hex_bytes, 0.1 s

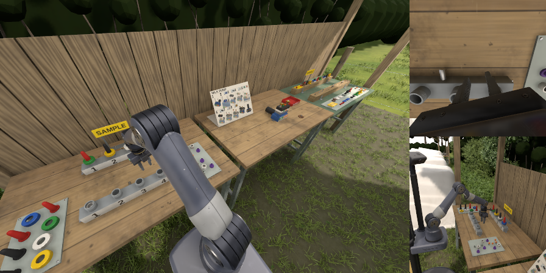R -327 631 459, 0 100 0, 66 1 75, 36. Base. Camera 1578, 0 67 74, 100 0 0

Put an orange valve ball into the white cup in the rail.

7E492F8368047FB7B3ACD800800800
